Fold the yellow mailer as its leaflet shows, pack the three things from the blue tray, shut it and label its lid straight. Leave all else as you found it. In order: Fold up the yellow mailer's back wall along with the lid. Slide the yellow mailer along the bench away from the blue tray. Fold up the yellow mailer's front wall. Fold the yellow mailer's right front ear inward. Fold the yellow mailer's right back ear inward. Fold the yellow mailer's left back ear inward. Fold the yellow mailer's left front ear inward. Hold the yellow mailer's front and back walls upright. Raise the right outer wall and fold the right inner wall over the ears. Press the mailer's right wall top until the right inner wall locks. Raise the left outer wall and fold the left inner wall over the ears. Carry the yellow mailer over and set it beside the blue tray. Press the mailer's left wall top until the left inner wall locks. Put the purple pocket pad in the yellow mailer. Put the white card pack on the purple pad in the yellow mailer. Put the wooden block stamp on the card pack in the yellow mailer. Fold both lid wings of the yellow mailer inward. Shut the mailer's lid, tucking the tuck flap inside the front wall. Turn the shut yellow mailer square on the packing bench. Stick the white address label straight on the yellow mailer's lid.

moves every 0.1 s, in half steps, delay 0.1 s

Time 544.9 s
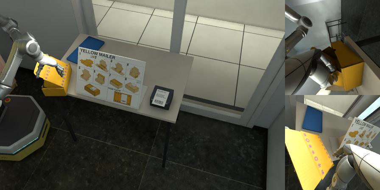C552 R361784508473594480586533539104t508485630i525613635m507618632r489618628e303764443 L351801549591538487511508599000t516465633i524451634m507450635r489444630e251799643

R518506534507526525500e540446517 Lt505487496
R518506534507528525500e536448518 Lt505487496r500499501
R517508532507528525500e534452522 Lt505487496
R517508532505526525500e528468533 Lt505487496
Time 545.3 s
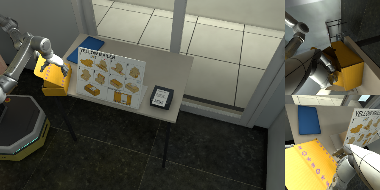C552 R364785516451587492583550524104t508485630i525613635m507618632r489618628e312752447 L351801550591538487511508599000t516465633i524451634m507450635r489443631e251799643

R519508532505526525500 Lt505487496r500501500
R517508530506526523500 Lt505487496
R513508526506522521500 Lt505487496
R508518519504516515500 Lt505487496i497508496r500501500
